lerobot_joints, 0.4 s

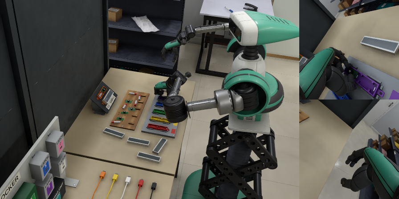R joints 63 96 -64 117 73 -48 28, 460 -409 956, 0 0 -100, 100 0 0, 40, tips 15 20 125, 24 75 126, 7 75 125, -10 41 66, -21 39 60. L joints 78 16 -95 103 35 -66 66, 437 -124 862, 5 -1 -100, -84 53 -5, 10, tips 18 -28 106, 18 -63 108, 7 -43 69, -10 -41 62, -22 -39 56. Torso joints 264. Base. Camera 194 1429 1946, 16 -80 -57, -97 -24 6
{"right_j1.pos": 62.8, "right_j2.pos": 96.2, "right_j3.pos": -64.2, "right_j4.pos": 116.5, "right_j5.pos": 73.4, "right_j6.pos": -48.3, "right_j7.pos": 28.3, "right_grip.pos": 41, "right_thumb_x.pos": 15.3, "right_thumb_y.pos": 19.8, "right_thumb_z.pos": 124.7, "right_index_x.pos": 23.8, "right_index_y.pos": 74.5, "right_index_z.pos": 125.7, "right_middle_x.pos": 6.6, "right_middle_y.pos": 74.5, "right_middle_z.pos": 125.1, "right_ring_x.pos": -10.1, "right_ring_y.pos": 40.6, "right_ring_z.pos": 65.5, "right_little_x.pos": -21.1, "right_little_y.pos": 39.3, "right_little_z.pos": 59.8, "left_j1.pos": 78.0, "left_j2.pos": 15.8, "left_j3.pos": -94.9, "left_j4.pos": 103.2, "left_j5.pos": 34.5, "left_j6.pos": -65.9, "left_j7.pos": 66.1, "left_grip.pos": 11, "left_thumb_x.pos": 17.7, "left_thumb_y.pos": -27.9, "left_thumb_z.pos": 106.3, "left_index_x.pos": 18.2, "left_index_y.pos": -62.8, "left_index_z.pos": 107.8, "left_middle_x.pos": 6.6, "left_middle_y.pos": -43.3, "left_middle_z.pos": 69.0, "left_ring_x.pos": -10.1, "left_ring_y.pos": -40.6, "left_ring_z.pos": 61.7, "left_little_x.pos": -21.6, "left_little_y.pos": -39.5, "left_little_z.pos": 55.8, "t1.pos": 264.3, "forward.pos": 0.0, "left.pos": 0.0, "turn_left.pos": 0.0}

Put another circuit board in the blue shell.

{"right_j1.pos": 62.7, "right_j2.pos": 96.2, "right_j3.pos": -64.2, "right_j4.pos": 116.5, "right_j5.pos": 73.3, "right_j6.pos": -48.3, "right_j7.pos": 28.3, "right_grip.pos": 41, "right_thumb_x.pos": 15.4, "right_thumb_y.pos": 19.6, "right_thumb_z.pos": 124.7, "right_index_x.pos": 23.8, "right_index_y.pos": 74.1, "right_index_z.pos": 125.7, "right_middle_x.pos": 6.6, "right_middle_y.pos": 73.7, "right_middle_z.pos": 125.9, "right_ring_x.pos": -10.1, "right_ring_y.pos": 40.6, "right_ring_z.pos": 65.7, "right_little_x.pos": -20.9, "right_little_y.pos": 39.3, "right_little_z.pos": 59.6, "left_j1.pos": 77.5, "left_j2.pos": 15.9, "left_j3.pos": -90.8, "left_j4.pos": 97.9, "left_j5.pos": 36.1, "left_j6.pos": -70.8, "left_j7.pos": 72.5, "left_grip.pos": 10, "left_thumb_x.pos": 17.7, "left_thumb_y.pos": -29.2, "left_thumb_z.pos": 106.3, "left_index_x.pos": 18.0, "left_index_y.pos": -64.8, "left_index_z.pos": 107.6, "left_middle_x.pos": 6.6, "left_middle_y.pos": -43.2, "left_middle_z.pos": 74.4, "left_ring_x.pos": -10.3, "left_ring_y.pos": -40.4, "left_ring_z.pos": 65.1, "left_little_x.pos": -21.5, "left_little_y.pos": -38.6, "left_little_z.pos": 59.2, "t1.pos": 264.6, "forward.pos": -0.1, "left.pos": -0.2, "turn_left.pos": 0.0}
